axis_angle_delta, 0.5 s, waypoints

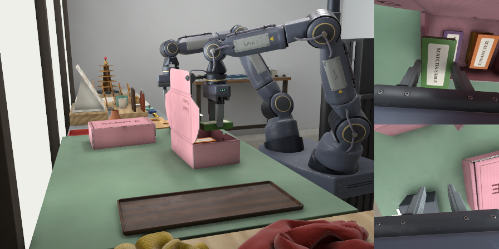R 497 -302 150, 0 9 -100, 98 -18 -2, 40. L 468 52 141, 0 0 -100, -5 -100 0, 55. Base. Camera 952 1089 377, -34 -92 -21, -94 35 -2

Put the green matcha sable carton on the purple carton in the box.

right position: 0.0 0.0 0.0
left position: 0.1 -4.4 -7.9; rotation: -0.19 0.04 0.98 1.2; gripper: 5.3
